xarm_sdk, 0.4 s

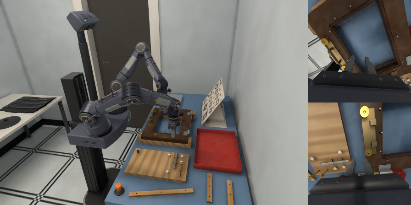R 532 -42 128, 0 0 -100, 6 100 0, 24. L 411 202 153, 0 0 -100, 85 -53 0, 31. Base. Camera 705 -1111 907, -24 86 -45, 97 24 -5
right.set_servo_cartesian([532.0, -41.7, 128.4, -179.9, -0.1, 176.7])
right.set_gripper_position(186)
left.set_servo_cartesian([411.2, 201.7, 152.7, -180.0, 0.0, 57.7])
left.set_gripper_position(240)
base.move(0.0, 0.0, 0.0)

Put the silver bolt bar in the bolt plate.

right.set_servo_cartesian([537.8, -54.6, 128.9, -179.9, -0.2, 194.0])
left.set_servo_cartesian([411.1, 201.7, 152.7, -180.0, 0.0, 57.7])
base.move(0.0, -0.1, 0.0)
